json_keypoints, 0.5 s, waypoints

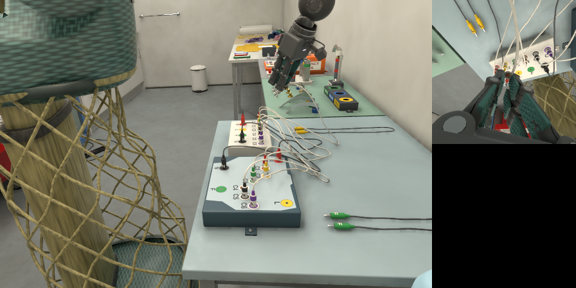R 593 -62 201, -27 34 -90, -82 -57 4, 11. Base. Camera 290 -896 424, 10 90 -43, 99 -15 -7
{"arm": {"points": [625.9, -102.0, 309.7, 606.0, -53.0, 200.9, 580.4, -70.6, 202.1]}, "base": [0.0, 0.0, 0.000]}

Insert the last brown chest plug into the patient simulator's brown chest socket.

{"arm": {"points": [519.3, -237.2, 312.3, 521.3, -228.8, 192.2, 503.2, -237.4, 193.0]}}
